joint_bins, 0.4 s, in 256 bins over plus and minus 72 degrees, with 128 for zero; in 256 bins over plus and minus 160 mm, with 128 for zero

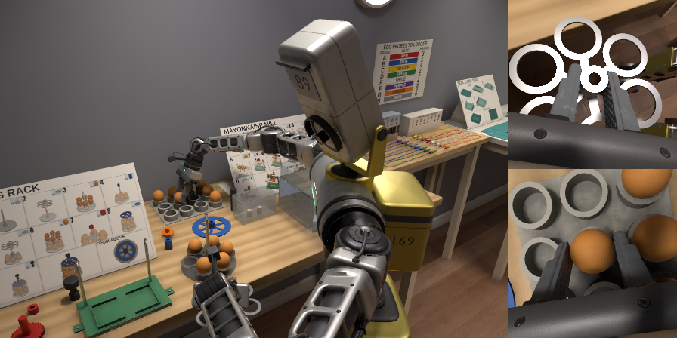R joints 74 60 -85 49 -67 62 -57, 559 -490 926, 37 28 -88, 60 -80 0, 42. L joints 92 68 -111 135 -78 35 -36, 304 92 988, 2 -72 -70, -100 -3 0, 23. Torso joints 457. Base. Camera 198 770 1617, 6 -91 -41, -100 -7 0

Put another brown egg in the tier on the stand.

142 134 124 142 125 138 133 87 128 128 128 128 128 128 128 0 128 128 128 128
